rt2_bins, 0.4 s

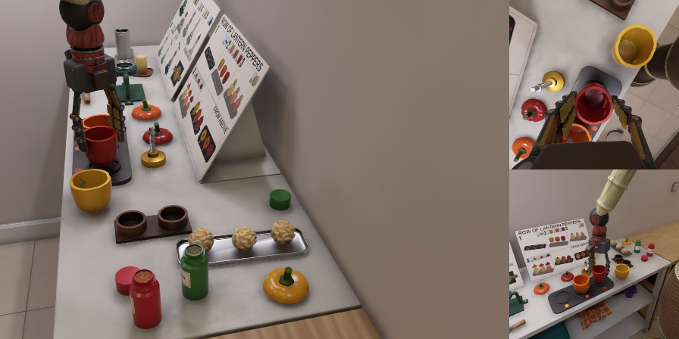R 396 326 92, 0 0 -100, -85 -52 0, 70. Camera 478 -724 630, 22 83 -52, 97 -23 4

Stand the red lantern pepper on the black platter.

0 128 129 127 128 128 128 130
